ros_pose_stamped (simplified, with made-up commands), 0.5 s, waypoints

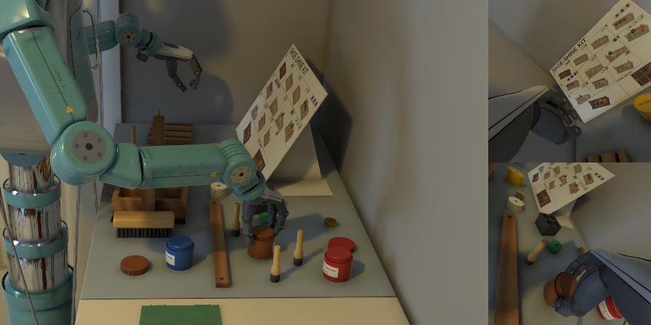R 499 -219 49, 0 0 -100, 76 65 0, 50, tips 15 16 124, 24 80 125, 6 80 125. L 353 366 169, 28 9 -96, -91 -28 -30, 12, tips 15 -33 125, 24 -61 126, 6 -60 125. Base. Camera 325 -1510 800, 9 91 -41, 100 -8 5
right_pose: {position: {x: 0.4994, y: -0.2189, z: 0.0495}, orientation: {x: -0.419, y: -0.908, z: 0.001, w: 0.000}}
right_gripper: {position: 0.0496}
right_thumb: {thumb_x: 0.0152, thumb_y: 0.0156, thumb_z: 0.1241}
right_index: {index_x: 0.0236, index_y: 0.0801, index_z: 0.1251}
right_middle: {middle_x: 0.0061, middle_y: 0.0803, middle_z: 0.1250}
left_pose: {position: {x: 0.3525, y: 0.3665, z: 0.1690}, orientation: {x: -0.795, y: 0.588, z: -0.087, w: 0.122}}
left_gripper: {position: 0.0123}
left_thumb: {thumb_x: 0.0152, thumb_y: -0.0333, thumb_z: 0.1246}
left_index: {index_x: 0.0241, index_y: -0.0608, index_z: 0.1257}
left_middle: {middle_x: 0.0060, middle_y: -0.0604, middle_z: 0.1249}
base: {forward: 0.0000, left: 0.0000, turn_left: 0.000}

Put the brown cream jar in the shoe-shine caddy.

right_pose: {position: {x: 0.4700, y: -0.1737, z: 0.1394}, orientation: {x: -0.333, y: -0.943, z: -0.003, w: 0.000}}
right_gripper: {position: 0.0350}
right_thumb: {thumb_x: 0.0161, thumb_y: 0.0333, thumb_z: 0.1211}
right_index: {index_x: 0.0227, index_y: 0.0701, index_z: 0.1241}
right_middle: {middle_x: 0.0061, middle_y: 0.0703, middle_z: 0.1230}
left_pose: {position: {x: 0.3525, y: 0.3666, z: 0.1684}, orientation: {x: -0.795, y: 0.588, z: -0.087, w: 0.122}}
left_gripper: {position: 0.0126}
left_thumb: {thumb_x: 0.0145, thumb_y: -0.0331, thumb_z: 0.1247}
left_index: {index_x: 0.0242, index_y: -0.0603, index_z: 0.1258}
left_middle: {middle_x: 0.0060, middle_y: -0.0603, middle_z: 0.1249}
base: {forward: -0.0004, left: -0.0005, turn_left: 0.000}
